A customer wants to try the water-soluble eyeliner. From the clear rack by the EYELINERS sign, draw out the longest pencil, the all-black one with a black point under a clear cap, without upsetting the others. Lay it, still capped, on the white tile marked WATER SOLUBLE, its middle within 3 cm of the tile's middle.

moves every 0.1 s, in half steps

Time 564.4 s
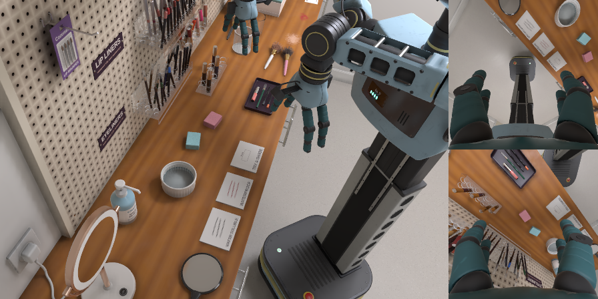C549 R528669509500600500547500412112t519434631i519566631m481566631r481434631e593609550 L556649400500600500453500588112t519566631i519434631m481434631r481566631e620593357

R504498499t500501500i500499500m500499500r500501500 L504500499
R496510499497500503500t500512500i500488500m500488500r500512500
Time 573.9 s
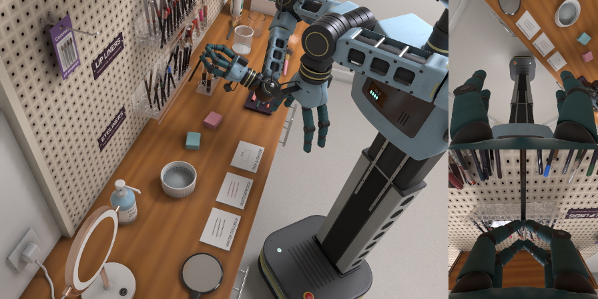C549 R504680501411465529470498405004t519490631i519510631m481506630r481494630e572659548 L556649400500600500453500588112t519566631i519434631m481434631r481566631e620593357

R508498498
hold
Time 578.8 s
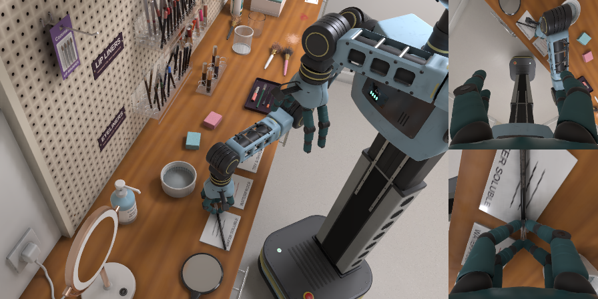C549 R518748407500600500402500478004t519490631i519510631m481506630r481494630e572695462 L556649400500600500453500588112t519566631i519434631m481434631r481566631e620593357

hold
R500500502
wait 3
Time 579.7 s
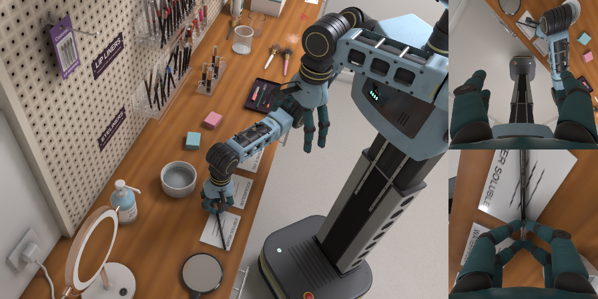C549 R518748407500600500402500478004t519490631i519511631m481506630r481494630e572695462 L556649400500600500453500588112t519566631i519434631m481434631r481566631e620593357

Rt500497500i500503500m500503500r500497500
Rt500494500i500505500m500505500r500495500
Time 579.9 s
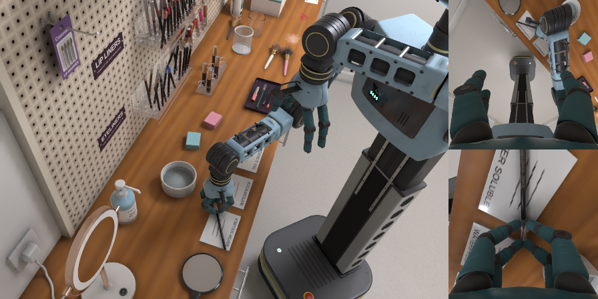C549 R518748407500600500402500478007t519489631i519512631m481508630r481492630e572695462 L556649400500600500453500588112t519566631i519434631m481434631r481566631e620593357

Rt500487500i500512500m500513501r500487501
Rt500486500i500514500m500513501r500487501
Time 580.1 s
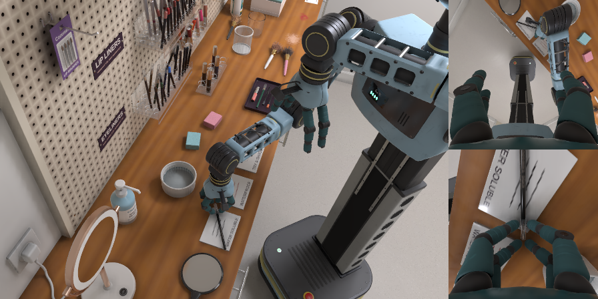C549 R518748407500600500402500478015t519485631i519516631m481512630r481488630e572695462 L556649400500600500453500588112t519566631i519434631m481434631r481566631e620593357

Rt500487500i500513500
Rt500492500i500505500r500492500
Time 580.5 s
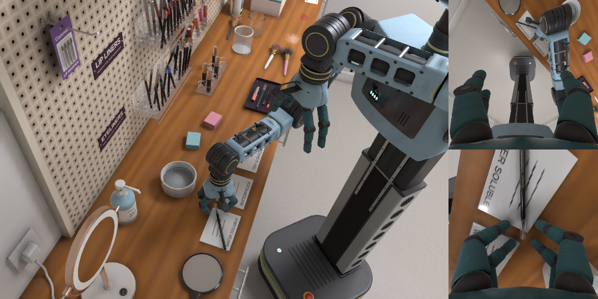C549 R518748407500600500402500478038t519472631i519526631m481521631r481480631e572695462 L556649400500600500453500588112t519566631i519434631m481434631r481566631e620593357

Rt500502500r500496501
Rt500503500i500498500r500498501
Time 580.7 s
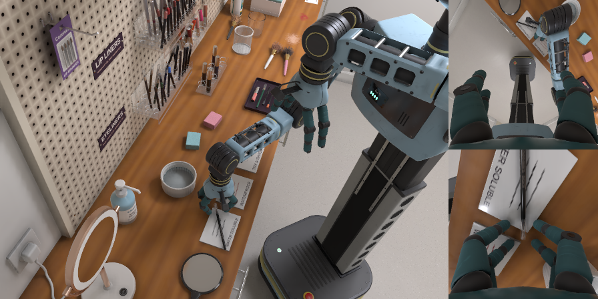C549 R518748407500600500402500478034t519473631i519523631m481522631r481476631e572695462 L556649400500600500453500588112t519566631i519434631m481434631r481566631e620593357

Rt500504500r500501500
Rr500502500
Rt500503500
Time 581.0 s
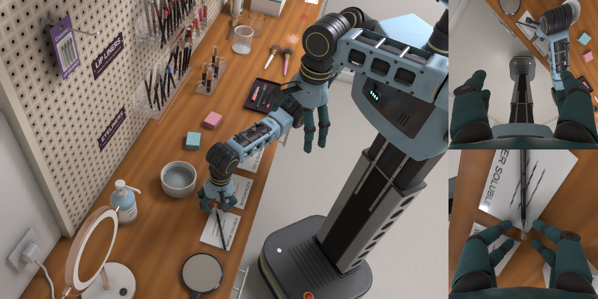C549 R518748407500600500402500478031t519475631i519522631m481522631r481476631e572695462 L556649400500600500453500588112t519566631i519434631m481434631r481566631e620593357

Rt500503500r500503500
Rt500503500
R500498502t500495500i500507500m500507500r500494500
R502486502t500488500i500511500m500511500r500488500
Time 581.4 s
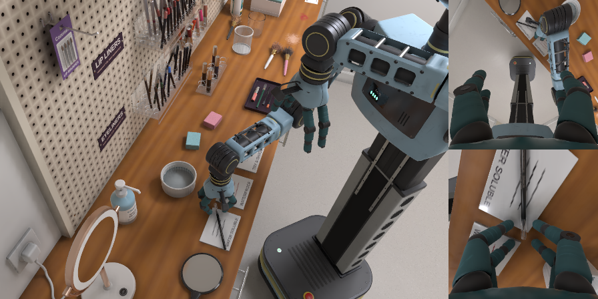C549 R518748407500600500402500478030t519477631i519523631m481523631r481477631e572695462 L556649400500600500453500588112t519566631i519434631m481434631r481566631e620593357

R502470502t500486500r500486500
R502446502t500493500r500492500
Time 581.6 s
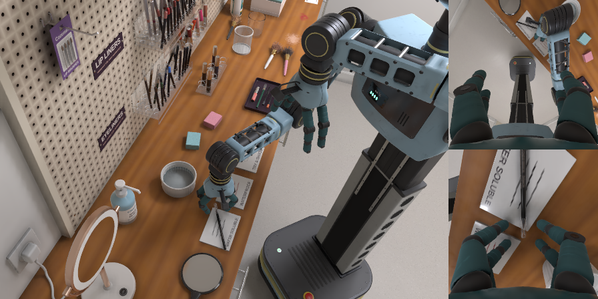C549 R518747407500600500402500478043t519470631i519529631m481529631r481471631e572695462 L556649400500600500453500588112t519566631i519434631m481434631r481566631e620593357

R502428502t500499500r500498500
R502412500
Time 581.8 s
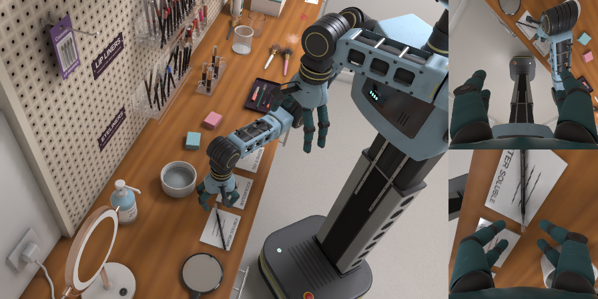C549 R518741407499600500402499478051t519465631i519532631m481532631r481466631e572695462 L556649400500600500453500588112t519566631i519434631m481434631r481566631e620593357

R502408500m500501500e478482493
R502416500t500501500
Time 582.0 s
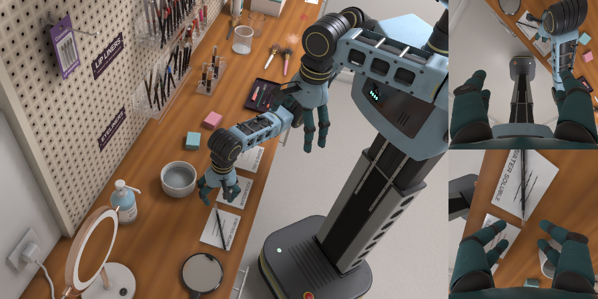C549 R518735407499600500402499478050t519466631i519533631m481532631r481466631e571694461 L556649400500600500453500588112t519566631i519434631m481434631r481566631e620593357

R500434502
R502460502
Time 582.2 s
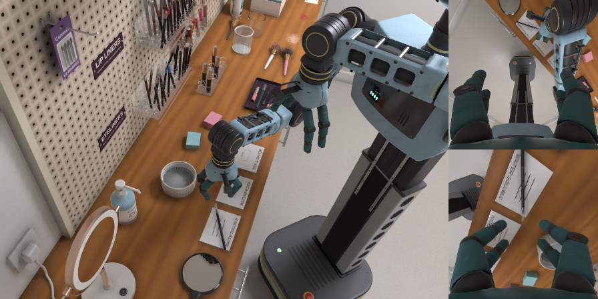C549 R518727407499600500402499478050t519467631i519533631m481533631r481466631e569693461 L556649400500600500453500588112t519566631i519434631m481434631r481566631e620593357

hold
hold
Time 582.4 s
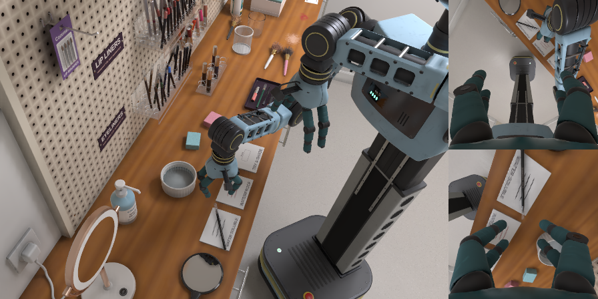C549 R518725407499600500402499478050t519467631i519533631m481533631r481466631e569692461 L556649400500600500453500588112t519566631i519434631m481434631r481566631e620593357

hold
R502498502
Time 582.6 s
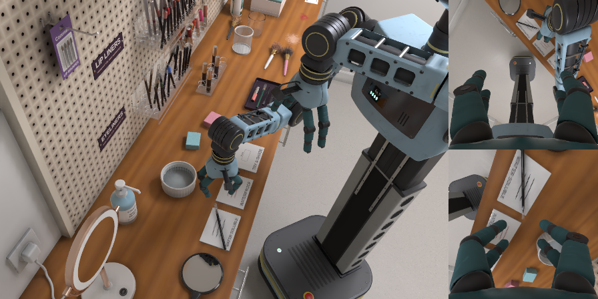C549 R518725407500600500402500478050t519467631i519533631m481533631r481466631e569692461 L556649400500600500453500588112t519566631i519434631m481434631r481566631e620593357

hold
hold
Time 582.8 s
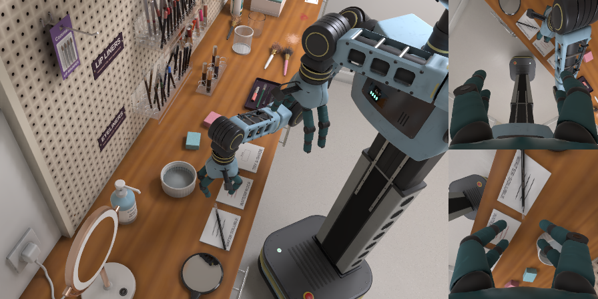C549 R518725407500600500402500478050t519467631i519533631m481533631r481466631e569692461 L556649400500600500453500588112t519566631i519434631m481434631r481566631e620593357

hold
hold
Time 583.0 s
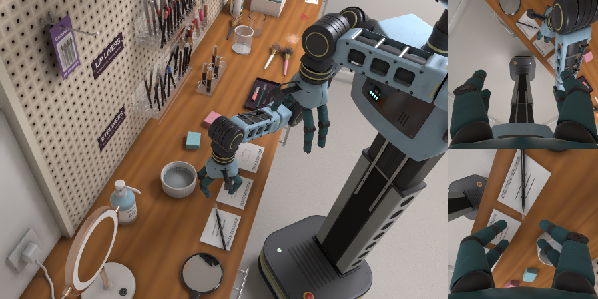C549 R518725407500600500402500478050t519467631i519533631m481533631r481466631e569692461 L556649400500600500453500588112t519566631i519434631m481434631r481566631e620593357

hold
hold
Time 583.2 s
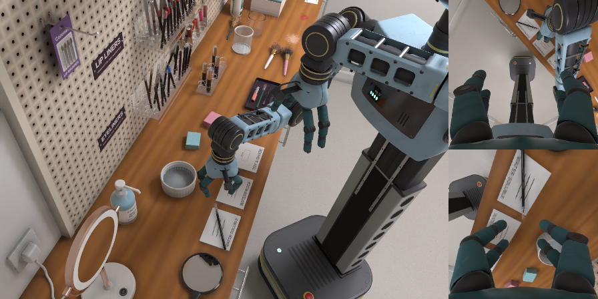C549 R518725407500600500402500478050t519467631i519533631m481533631r481466631e569692461 L556649400500600500453500588112t519566631i519434631m481434631r481566631e620593357

done
